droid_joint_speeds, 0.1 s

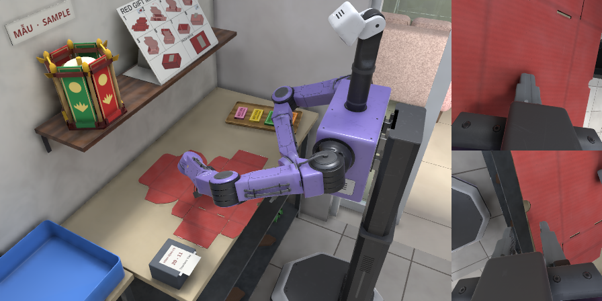R joints 72 2 72 114 -95 -116 72, 300 71 842, 41 -4 -91, 91 -9 41, 40. L joints 79 30 73 72 -34 -82 -36, 495 98 820, -36 -39 -85, -93 8 36, 0. Torso joints 775. Base. Camera -45 1104 1947, 35 -69 -63, -91 -42 -3

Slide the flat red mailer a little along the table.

[0.00, 0.00, -0.01, 0.01, 0.00, 0.00, 0.01, 0.57, 0.00, 0.08, 0.01, 0.20, -0.10, 0.07, 0.09, 1.00, 0.000, 0.000, 0.000, 0.00]
